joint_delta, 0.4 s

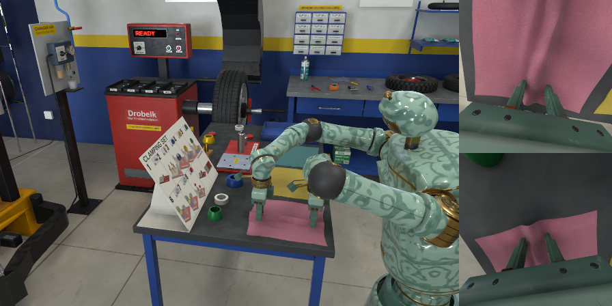R joints 117 3 -104 67 -106 99 -147, 597 8 13, 1 -1 -100, -3 -100 1, 36. L joints 130 13 -109 117 128 -81 118, 411 13 13, 1 0 -100, -4 -100 0, 37. Torso joints 170. Base. Camera 509 1039 723, 17 -89 -41, -98 -18 -1

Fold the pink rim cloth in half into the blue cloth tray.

R498501500502499498502494 L495503500498499502495493 B500500500
